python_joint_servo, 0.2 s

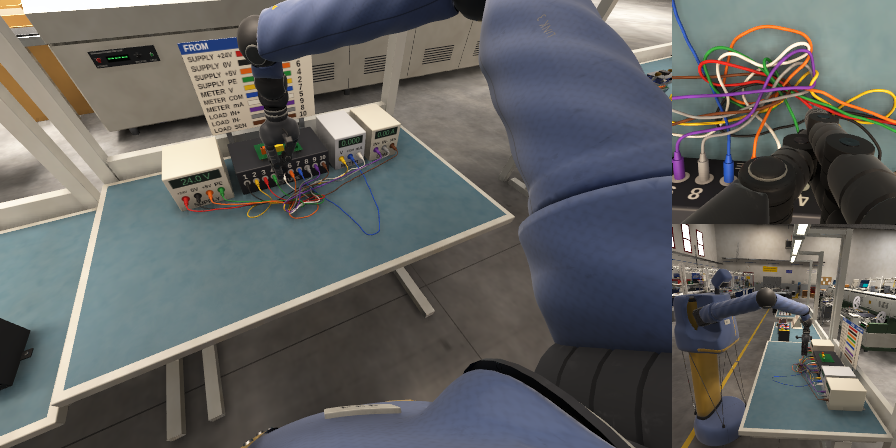R joints 111 19 -116 91 -71 19 61, 832 -45 133, 1 0 -100, -17 99 0, 0, tips 0 21 177, 15 27 191, -15 23 191. Torso joints 675. Base. Head -15 48. Camera 134 -24 638, 64 -17 -75, -26 -97 0
arm.servo_j([1.933, 0.330, -2.018, 1.581, -1.240, 0.325, 1.061])
arm.gripper.move(0.000)
arm.move_thumb(0.000, 0.021, 0.177)
arm.move_index(0.015, 0.027, 0.191)
arm.move_middle(-0.015, 0.023, 0.191)
torso.move(0.675)
base.move(0.000, 0.000, 0.000)
head.move(-0.260, 0.837)

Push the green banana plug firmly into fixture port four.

arm.servo_j([2.011, 0.377, -2.042, 1.697, -1.224, 0.361, 1.119])
arm.move_thumb(0.000, 0.041, 0.163)
arm.move_index(0.015, 0.012, 0.189)
arm.move_middle(-0.015, 0.017, 0.190)
